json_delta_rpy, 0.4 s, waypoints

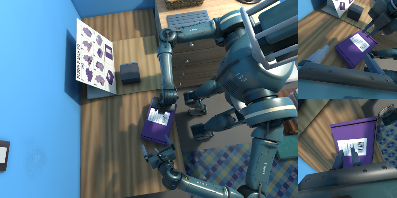R 448 61 924, 19 -5 -98, -92 34 -19, 23. L 497 235 974, 19 -74 -64, -97 -25 0, 110. Base. Camera 497 329 1822, 0 -35 -94, -99 14 -5

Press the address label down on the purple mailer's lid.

{"right": {"position": {"x": 4.8, "y": 21.4, "z": -38.4}, "rotation": {"roll": 2.6, "pitch": 11.0, "yaw": -4.0}, "grip": 0.01}, "left": {"position": {"x": 0.0, "y": 0.0, "z": -0.1}}}
